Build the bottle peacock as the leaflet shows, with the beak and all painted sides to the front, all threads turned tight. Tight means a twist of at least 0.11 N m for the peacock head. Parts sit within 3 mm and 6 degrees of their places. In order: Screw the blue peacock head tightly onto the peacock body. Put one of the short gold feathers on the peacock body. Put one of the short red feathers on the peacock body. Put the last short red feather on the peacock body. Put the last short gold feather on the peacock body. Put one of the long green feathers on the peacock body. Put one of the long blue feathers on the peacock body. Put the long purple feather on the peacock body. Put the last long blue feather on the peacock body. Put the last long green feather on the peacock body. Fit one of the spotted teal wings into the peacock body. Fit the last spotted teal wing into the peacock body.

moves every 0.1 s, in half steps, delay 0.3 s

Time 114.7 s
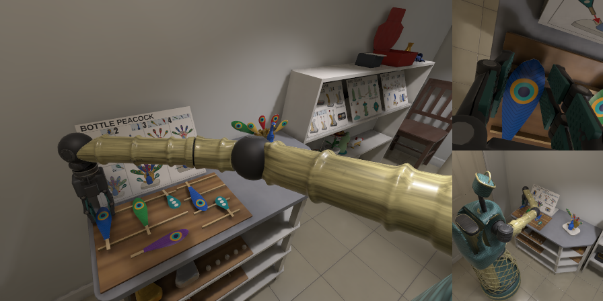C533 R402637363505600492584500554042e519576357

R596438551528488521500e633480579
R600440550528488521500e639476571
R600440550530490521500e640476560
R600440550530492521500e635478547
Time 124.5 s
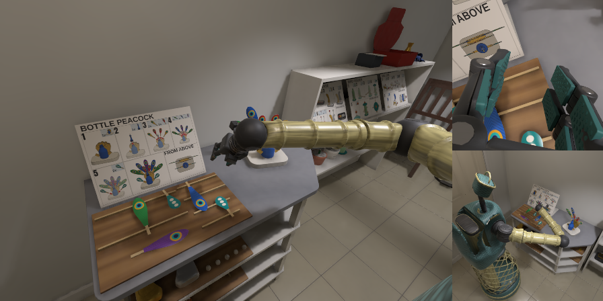C533 R498609401470575558592539498051e637569380

R441544396457542501500e395564493
R441544396456544497500e393564485
R441546396457544493500e392566477
R444546399460544490500e395566470
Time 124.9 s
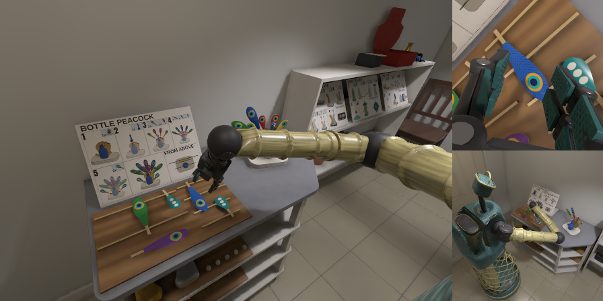C533 R485618378478590537583537458051e617581382

R452546413466540488500
R464546433472534487500
R480540462481524491500
R492532486490512494500
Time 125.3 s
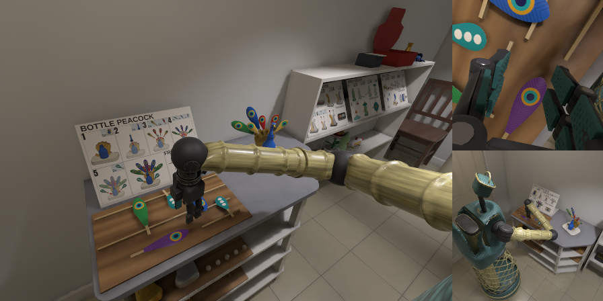C533 R472628355492599512564514424051e594596377

R499518496495504497500
hold
hold
hold
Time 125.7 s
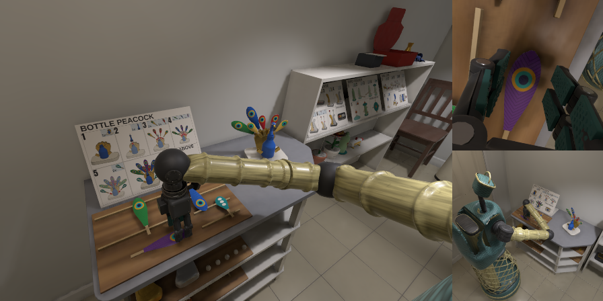C533 R468637348500600500552500414051e584604372

hold
hold
hold
R502500499
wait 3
R496510501
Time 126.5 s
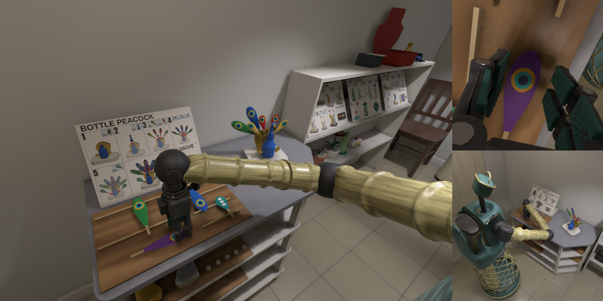C533 R468637348500600500552500414051e584604372

R494522502
R496524499
R498520499
R500514500
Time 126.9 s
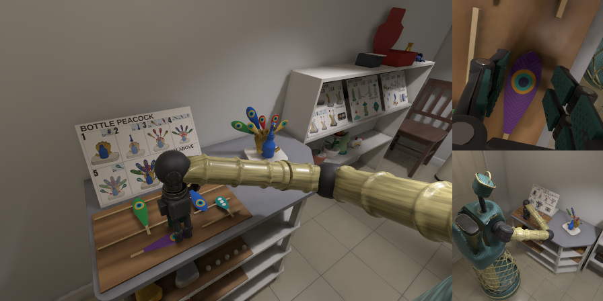C533 R468638348500600500552500414051e584605371

R500510500
hold
hold
R500500500500500500483
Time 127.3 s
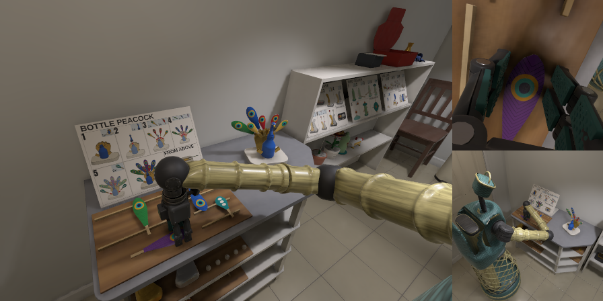C533 R468642348500600500552500414051e584606371

hold
hold
hold
hold
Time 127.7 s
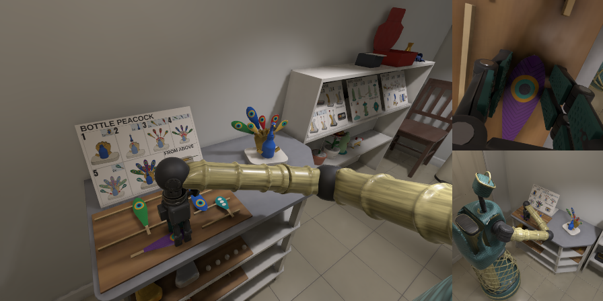C533 R468643348500600500552500414043e584606370

hold
R500488500e499502498
R502474499502500499500
R507458504507494502500
R517446516513488503500
R539436537524482504500
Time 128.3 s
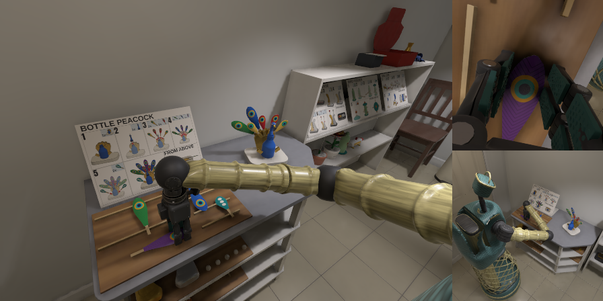C533 R468641348500600500552500414043e584606370

R561430556532474504500e566440536
R573428565536472503500e580434535
R576430569537472500500e585430531
R576432569537472498500e592428525
